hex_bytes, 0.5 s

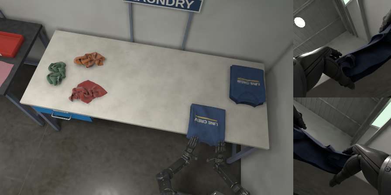R 588 1697 474, -3 -17 99, 0 -99 -17, 81, tips 12 -10 103, 18 88 105, 3 89 105, -10 90 102, -23 85 87. L 418 1696 504, 38 -17 91, 7 99 16, 81, tips 12 10 103, 18 -89 104, 3 -90 105, -11 -90 102, -23 -85 87. Base. Camera 2467, 2 89 45, 100 -2 0

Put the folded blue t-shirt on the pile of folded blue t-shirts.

7DA85A8927E87FE8120008008008008008008008008008008008008008008008007E77AE892800800800000800800800800800800800800800800800800800800800800800800
